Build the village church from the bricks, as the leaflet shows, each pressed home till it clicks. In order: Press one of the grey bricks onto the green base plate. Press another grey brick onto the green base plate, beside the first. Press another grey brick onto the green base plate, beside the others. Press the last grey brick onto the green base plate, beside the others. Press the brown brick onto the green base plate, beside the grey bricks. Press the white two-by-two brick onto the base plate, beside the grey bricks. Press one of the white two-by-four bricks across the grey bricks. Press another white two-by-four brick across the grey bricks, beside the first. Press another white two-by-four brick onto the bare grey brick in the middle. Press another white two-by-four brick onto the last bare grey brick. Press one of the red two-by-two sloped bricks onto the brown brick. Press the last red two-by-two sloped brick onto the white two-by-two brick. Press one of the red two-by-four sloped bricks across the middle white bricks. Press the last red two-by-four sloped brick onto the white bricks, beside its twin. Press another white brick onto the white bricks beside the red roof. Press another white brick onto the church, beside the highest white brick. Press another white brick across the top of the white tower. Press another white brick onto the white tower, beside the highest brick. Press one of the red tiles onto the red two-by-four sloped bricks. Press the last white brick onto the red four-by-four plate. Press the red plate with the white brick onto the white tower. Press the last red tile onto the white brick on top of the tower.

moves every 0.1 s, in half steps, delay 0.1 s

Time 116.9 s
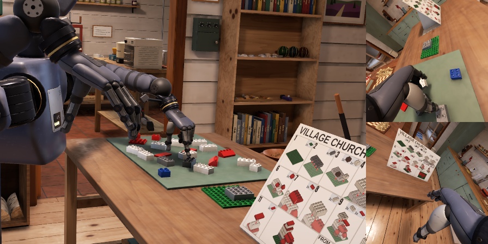C511 R465546464500600500600500497096t515488623i521606624m504606625r487607622l472604602e382550454 L500604663501600500427500569053t515500625i515407627m506456574r490460566l479461560e420549728

L466522552502526501500i500496498
L481526528499514502500t500499500i500494498
L492520511t500486501i500505501m500500498r500500498l500500498
L499512504t501472500i501520501m500500497r500500497l500500497
L502504501502500501500t502464498i502531500m500500497l501500497
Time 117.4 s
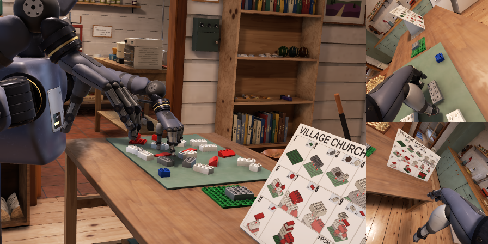C511 R465546464500600500600500497096t515488623i521606624m504606625r487607622l472604602e382550454 L491609675500600499442501582054t515500625i515407627m506456574r490460566l479461560e408551730

Lt500512499i500489497m500500502r500500501l500500501
Lt499523499i499479497m500500502
Lt499528499i499475497m500500503
Lm500500501r500500501
L498500499
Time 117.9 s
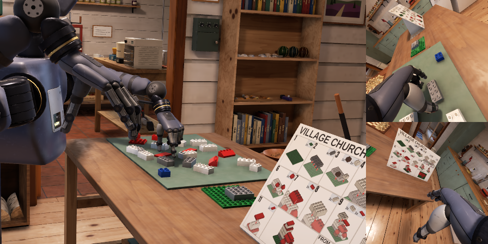C511 R465546464500600500600500497096t515488623i521606624m504606625r487607622l472604602e382550454 L492609675500600500442500582055t515501624i515404626m506456574r490460566l479461559e409551730

L500500497t500501500
hold
hold
L500502500t500498500i500501500
L500514497t500494500i500506500
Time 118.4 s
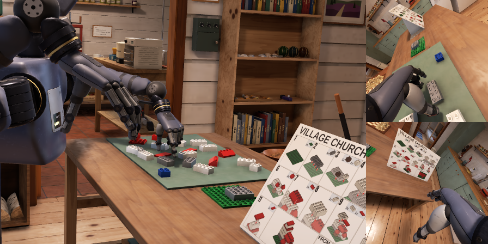C511 R465546464500600500600500497096t515488623i521606624m504606625r487607622l472604602e382550454 L492609675500600500442500582058t515503624i515403625m506456574r490460566l479461559e409551730

L500526497
L500530497t500494500i500505500
L500526500t500494500i500505500
L500518500t500494500i500506500
L500510500t500494500i500505500
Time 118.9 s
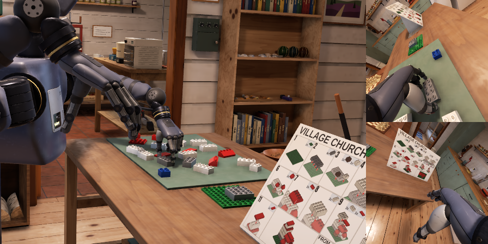C511 R465546464500600500600500497096t515488623i521606624m504606625r487607622l472604602e382550454 L492615675500600500442500582045t515494624i515411625m506456574r490460566l479461559e410551730

Lt500495500i500505500
L500502500t500495500i500505500
Lt500493500i500508500
Lt502475497i502525497m500500497r500499498l500499498
L500496500t503459490i504540490r500500497l501500497
L502478497500498500500t504454487i505544487m500500497l501499497
L507456490500494500500t504453486i505545485m500500497r500500497l501499498
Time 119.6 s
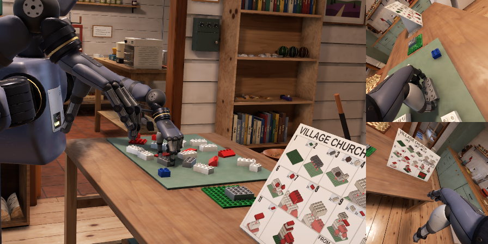C511 R465546464500600500600500497096t515488623i521606624m504606625r487607622l472604602e382550454 L492616675500600500442500582037t515489624i516417625m506456572r490459564l478461558e411551730

L525448467500480500500i501546485m500500497r500500497l501499498
L546452442500466500500t510456486i494546484m500500497l500500498
L563470424500454500500i504546485m500500497r500500497l500500498
Re501500498 L570488415500448500500e604482479
L573496407500446500500m500500497r500499497l500499498e623476463
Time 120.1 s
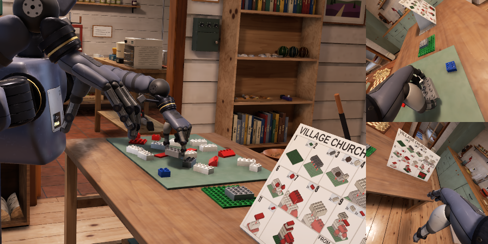C511 R465546464500600500600500497096t515488623i521606624m504606625r487607622l472604602e382550454 L501605664500600500425499566036t517488625i514416625m506456568r490460560l479460554e420550728

Re496498499 L575496404500444497500
L575498404500442497500t500456486m500500497l500499498
L577498403500440500500m500499498r499499498
L581498401500440500500
L581500401501440498500
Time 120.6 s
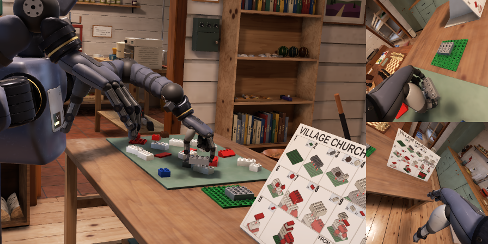C511 R465546464500600500600500497096t515488623i521606624m504606625r487607622l472604602e382550454 L521604638499600500402499520036t518487624i513416625m506456564r490459557l478459552e455545713

L574502406501442498500e604498373
L567506412501448498500t500456486i508548485m500500499r500498499e584500373
Re500502500 L552512432501460498500e558504394
L534526455500472500500
L519526479500484500500
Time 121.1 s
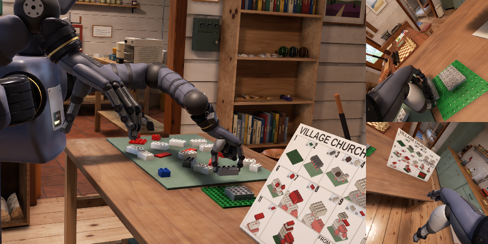C511 R465546463500600500600500497096t515488623i521606624m504606625r487607622l472604602e381550454 L539605615500600500404500473036t515487624i515415625m506455563r490457556l478459551e481545681

L508518493
L502510501
L499506502
hold
hold
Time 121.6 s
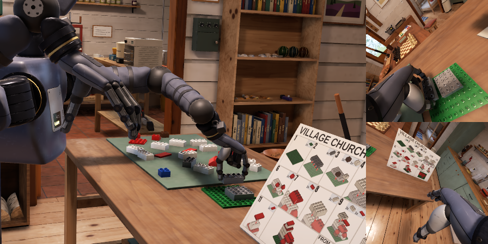C511 R465546464500600500600500497096t515488623i521606624m504606625r487607622l472604602e382550454 L542610612500600500406500466036t512486624i516415625m506455563r490457556l478459551e483548676

Lt506457487
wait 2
L501510498498492499500t507457486
L502520497497486500500
L504522495497490500500
L504518495
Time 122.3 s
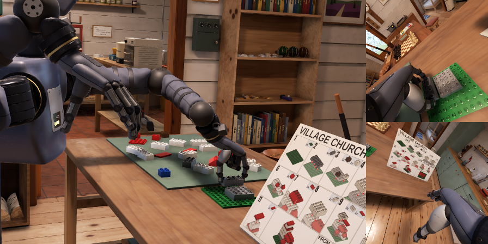C511 R465546464500600500600500497096t515488623i521606624m504606625r487607622l472604602e382550454 L542612611500600499408499460036t514487624i516415625m506455563r490457556l478459551e484550674

L500516497
L498512499
L500508500
L501506498
hold
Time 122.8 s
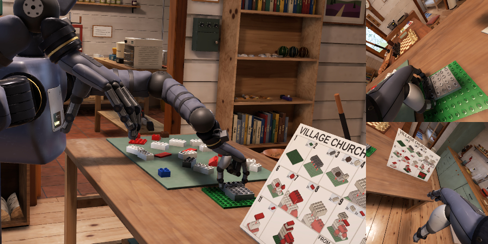C511 R465546464500600500600500497096t515488623i521606624m504606625r487607622l472604602e382550454 L542616611500600498408499460036t514487624i516415625m506455563r490457556l478459551e484552673

L500502500
hold
hold
Lt507457486
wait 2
L500512500
L500522500499498502500
L500530500499498504500
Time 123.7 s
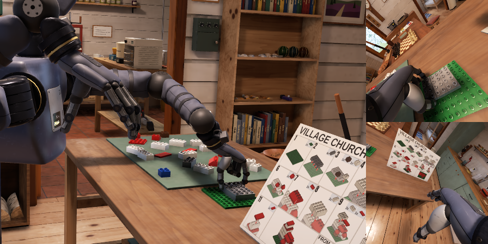C511 R464546464500600500600500497096t515488623i521606624m504606625r487607622l472604602e382550454 L543616611501600498408500460036t515487624i516415625m506455563r490457556l478459551e484552673

L502536501498500506500
L502534501e502510494
L499530502t505456486i505547486
L499516502503500502500
L499502502503500500500
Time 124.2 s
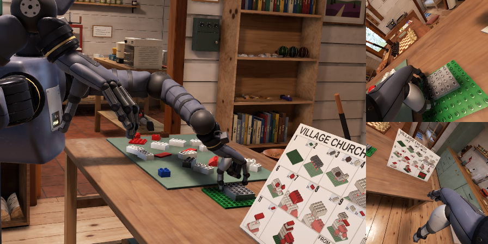C511 R464546464500600500600500497096t515488623i521606624m504606625r487607622l472604602e382550454 L543617610500600497408499460036t513486624i514415624m506455562r490457556l478459551e484552673

L498500503
hold
L499500502
L500500500501498498500
hold
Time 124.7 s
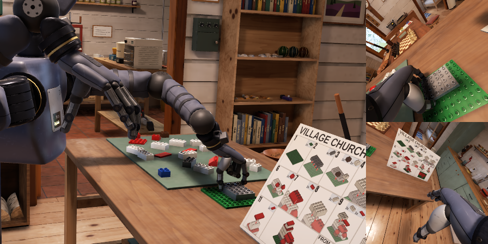C511 R465546464500600500600500497096t515488623i521606624m504606625r487607622l472604602e382550454 L542617611500600498408499460036t514487624i513415624m506455562r490457556l478459551e484552673

hold
Lt503466492i506537493
L502498501t501488499i502513500
Lt500501500i500499500
L500494500t500502500i499498500
L499480502t500502500i499496500
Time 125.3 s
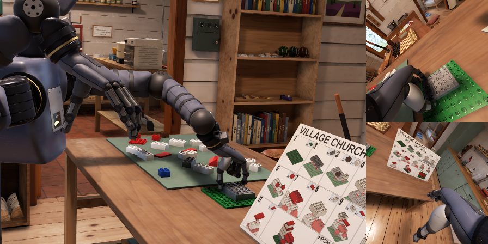C511 R465546464500600500600500497096t515488623i521606624m504606625r487607622l472604602e382550454 L543617611500600498409500460039t514489624i513414625m506455563r490457556l478459551e484552673

L497462508502496501500t500503500i499496500
L487450528502488501500t501513499i501490500m500501505r500502504l500501502
L476448552502480501500t501515499i502488500m500502507l500502505e486464535
L464464581502472501500t501511500i502493500m500501509r500502507l500501504
L455482599502464501500t500504500i501500500m500500506r500500504
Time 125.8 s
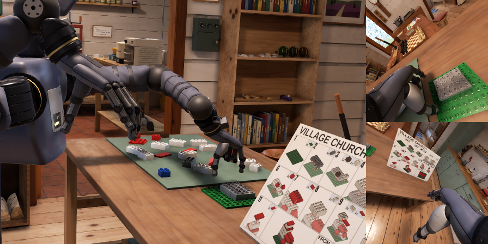C511 R465546463500600500600500497096t515488623i521606624m504606625r487607622l472604602e382550454 L539606618500600500413500450058t515502624i514401625m506457568r490459559l478460554e482546677

L450494608500462500500t500500501m500499505r500500502l501500502
L450496608500460500500r500500502e458498571
L449498607502460501500r500500502l500500502e457494563
L450498605502460501500t500499500r500500502l500500502
L450498608500460503500r500500502
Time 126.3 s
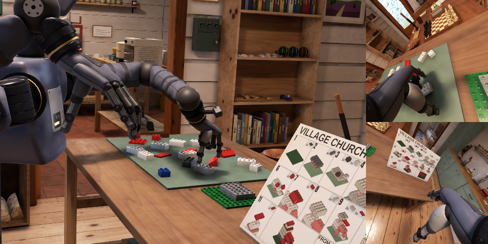C511 R465546464500600500600500497096t515488623i521606624m504606625r487607622l472604602e382550454 L526604647501600500436500423059t515504625i514403625m506456574r490459564l478460557e472545696

L452498606500460503500
L453504598502464501500i501500501r500501501l501500501e447504553
Re493496502 L460508585500468500500r500501501e449502544
L471516561500476500500l500501501
L481526538502484501500
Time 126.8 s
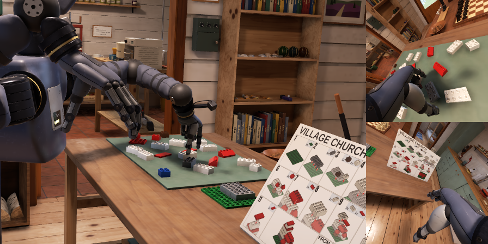C511 R465546464500600500600500497096t515488623i521606624m504606625r487607622l472604602e381549455 L514605673501600499465500406058t515503624i515403626m506456574r490460566l479460559e457546711

L494522518
L498518506
L500508500
hold
hold
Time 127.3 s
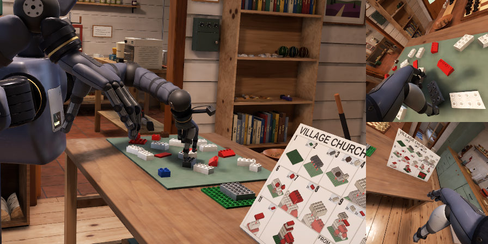C511 R465546464500600500600500497096t515488623i521606624m504606625r487607622l472604602e382550454 L512609676500600500470500405058t515503624i515403626m506456574r490460566l478461560e455548713

L498514499500498500500t500496500i500503500
L495526496t500495500
L497530498t500495500i500503500
L498526499t500495500i500503500
L500518500t500495500
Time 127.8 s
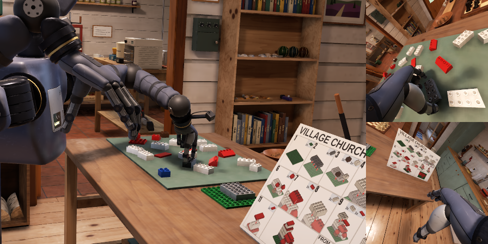C511 R465546464500600500600500497096t515488623i521606624m504606625r487607622l472604602e382550454 L512614675500600500470500404051t515498624i515407626m506456574r490460566l478461560e455550713

L500510500t500495500i500503499
L500504500t500496500
Lt500496500i500503500
Lt500496500i500506500
Lt500496500i500506500
Lt500496500
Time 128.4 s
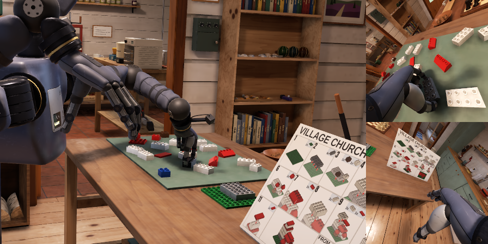C511 R465546464500600500600500497096t515488623i521606624m504606625r487607622l472604602e382550454 L512616675500600500470500404042t515491624i515412625m506456574r490460566l478461560e456551713

Lt500495500i500504500
Lt501477497i501522498m500500498r500500498l501499498
L501492498t503462491i503538492m500500497r500500497
L502472497t504455487i505545488l501499497
L507454485500506500500m500500497r500500497e505480496
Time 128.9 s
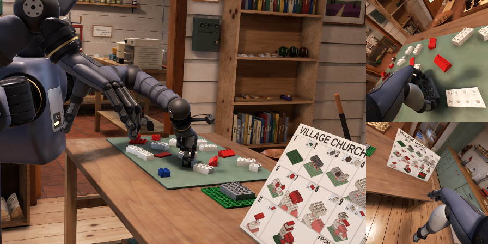C511 R465546464500600500600500497096t515488623i521606624m504606625r487607622l472604602e382550454 L512616675500600500470500404037t515488624i515416625m506456572r490460565l479460558e456551713

Re496494499 L517448461500518500500t504454485i503546485m500500497r500500497l501500498e519474485
L532456431500530500500t508456485i493546484m500500497r500500497l500500498e537474468
L546476410500540500500t513457486i493547484m500500497r500500497l500500498
L554490396500548500500
L554496390500550500500t511457486m500500497r500499497l500499498
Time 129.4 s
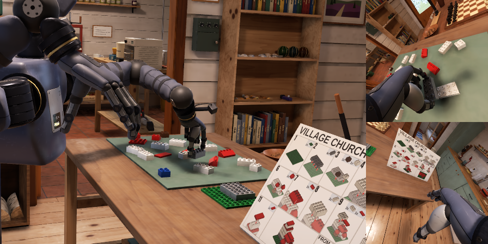C511 R464546464500600500600500497096t515488623i521606624m504606625r487607622l472604602e382550454 L518605662500600500452500413035t512486624i520414625m506456568r490460560l479460555e463545707

L552498392500550500500
L552498392498550499500t504456486i505548486m500500497r500499498l500499498e545496441
Re497500500 L553498394498548499500e539490442
L548502404498544499500t500456486m500499498r500499498l500499498
L539510419500536500500
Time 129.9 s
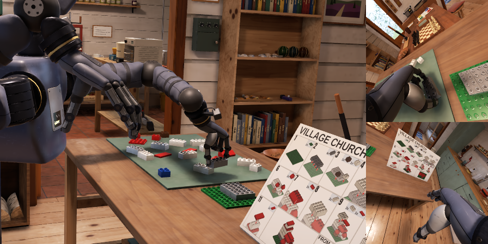C511 R465546464500600500600500497096t515488623i521606624m504606625r487607622l472604602e382550454 L534604630500600500415500447036t521486625i516415625m506456564r490459557l478459552e478544687

L528520443498526499500t499456486r499499499
L517526468498516499500
L507522488
L502514497498502499500
L500508500
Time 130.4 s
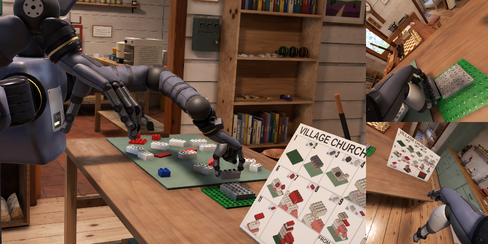C511 R465546464500600500600500497096t515488623i521606624m504606625r487607622l472604602e382550454 L539609619500600500408500462036t517486625i517415625m506455563r490458556l478458551e481548681

hold
hold
hold
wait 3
L495502504500496500500
L491506506500494500500
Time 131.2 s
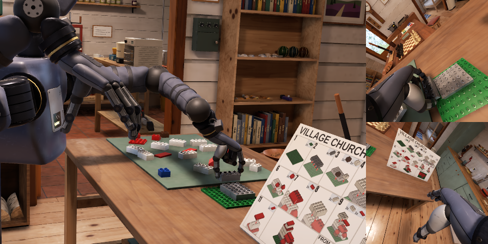C511 R465546464500600500600500497096t515488623i521606624m504606625r487607622l472604602e382550454 L539610619500600500408500462036t517486625i517415625m506455563r490458556l478458551e481548682

L494512505
L499516502500498500500
L500518497
L502518494
L502516497
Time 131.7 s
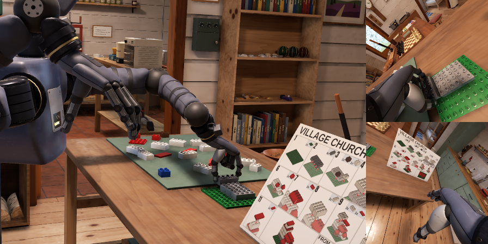C511 R465546464500600500600500497096t515488623i521606624m504606625r487607622l472604602e382550454 L539614619500600500409500459036t517486625i517415625m506455563r490458556l478458551e481550681

L501512498e504496495
L500508500e502496494
L500504500
hold
hold
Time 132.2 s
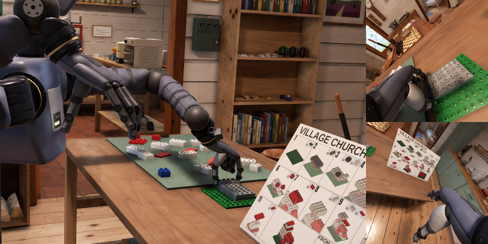C511 R465546464500600500600500497096t515488623i521606624m504606625r487607622l472604602e382550454 L539616619500600500409500459036t517486624i517414625m506455563r490458556l478458551e481550681

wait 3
L497500500
L497496500
hold
L500498500
L498504499
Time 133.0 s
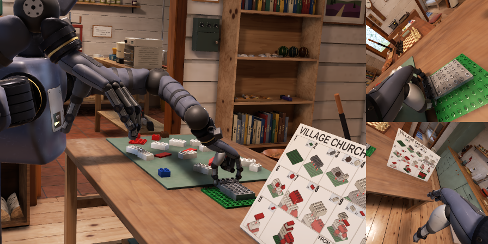C511 R465546464500600500600500497096t515488623i521606624m504606625r487607622l472604602e382550454 L538615619500600500409500459036t517486624i517414625m506455563r490458556l478458551e481550681

L500508500
L500514500
L500522500500500503500
L500530500499500504500
L502536501498500506500
